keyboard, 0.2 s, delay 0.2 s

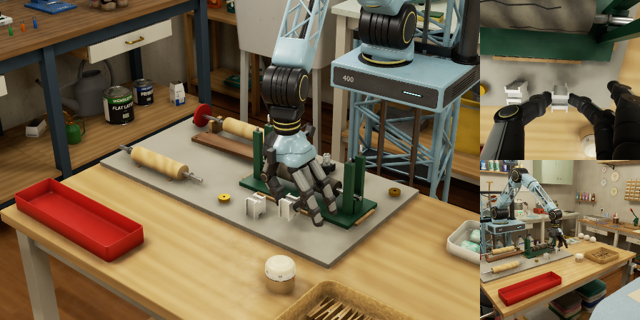R 92 851 1397, 4 100 -2, 76 -4 -65, 24, tips 0 -25 175, 30 95 176, 0 22 178, -30 99 175. Base. Camera 936, -1 47 88, 100 2 0

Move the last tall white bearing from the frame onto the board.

> a1 f6 x15
